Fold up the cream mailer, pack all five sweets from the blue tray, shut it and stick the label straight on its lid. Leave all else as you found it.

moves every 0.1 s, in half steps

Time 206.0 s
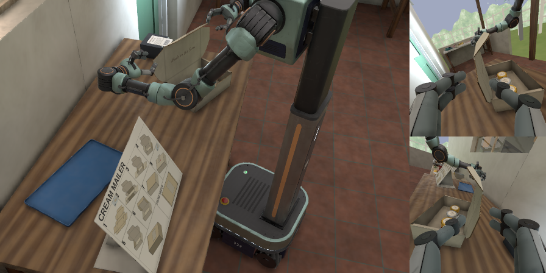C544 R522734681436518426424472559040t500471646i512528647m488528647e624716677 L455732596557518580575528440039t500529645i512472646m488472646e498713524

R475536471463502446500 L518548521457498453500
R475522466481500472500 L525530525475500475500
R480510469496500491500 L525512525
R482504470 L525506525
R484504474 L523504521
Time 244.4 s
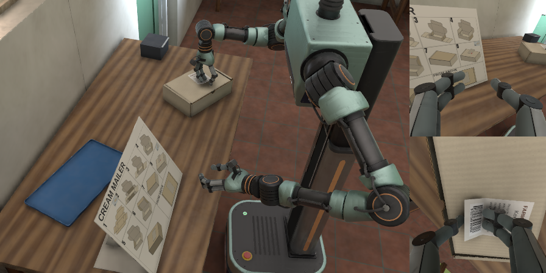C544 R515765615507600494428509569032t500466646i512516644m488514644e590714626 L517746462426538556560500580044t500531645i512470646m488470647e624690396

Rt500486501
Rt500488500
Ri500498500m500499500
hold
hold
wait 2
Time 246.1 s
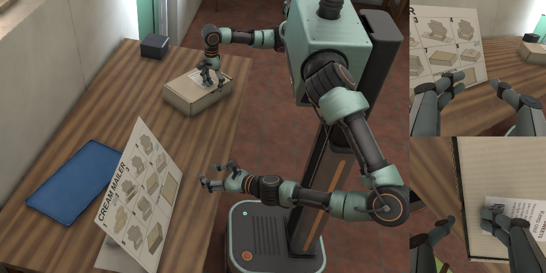C544 R521766609507600494429509570042t500452646i512511643m488511643e595715625 L517746462426538556560500580044t500531645i512470646m488470647e624690396

R461500540i500503501m500502501
R461500540i500502501
R461502540
R461502540
R461502540
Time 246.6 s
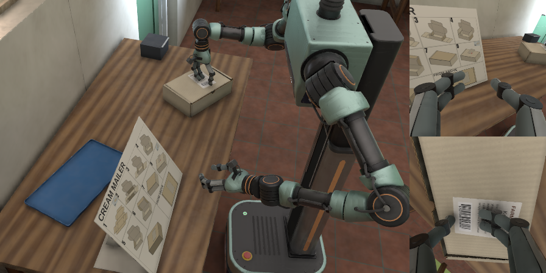C544 R511766619507600493429510570041t500452646i512510642m488510642e586714626 L517746462426538556560500580044t500531645i512470646m488470647e624690396

R464498538
R479480523
R494464508
R503468499
hold
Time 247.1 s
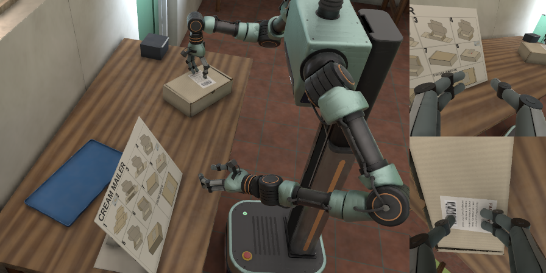C544 R506761625507600494429509570043t500452646i512512644m488512644e581712628 L517746462426538556560500580044t500531645i512470646m488470647e624690396

hold
hold
R507464495511502513500t500510500i500522503m500522503
R517432484524502524500t500504500i500529503m500529503
R533422472528500528500i500527502m500526502
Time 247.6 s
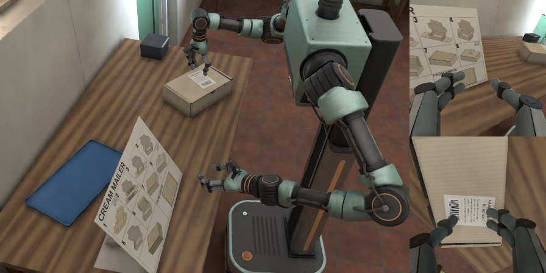C544 R507754623499600502429498571054t500457646i512528647m488528647e586709632 L517746462426538556560500580044t500531645i512470646m488470647e624690396

R543428462528500528500i500515500
R547436454526500527500
R542442454524498526500
R529462470516498517500
Rm500501500
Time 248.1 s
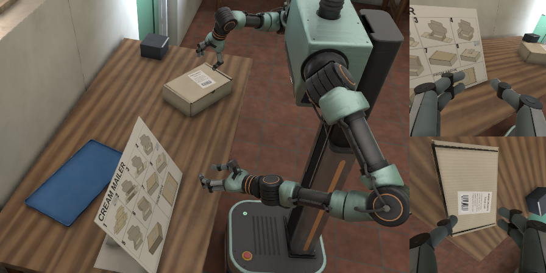C544 R516739614476594523433466566069t500456646i512543647m488542647e598703638 L517746462426538556560500580044t500531645i512470646m488470647e624690396

R502498501
R499500502
hold
hold
hold
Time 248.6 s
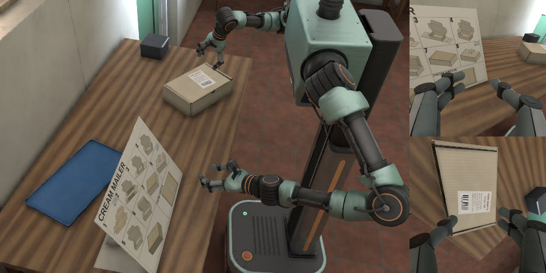C544 R516739614476594524433466566070t500456646i512543647m488543647e598702638 L517746462426538556560500580044t500531645i512470646m488470647e624690396

hold
hold
hold
hold
hold
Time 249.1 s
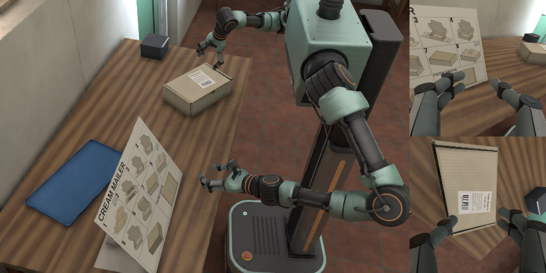C544 R516739614476594523433466566070t500456646i512543647m488543647e598703638 L517746462426538556560500580044t500531645i512470646m488470647e624690396

done
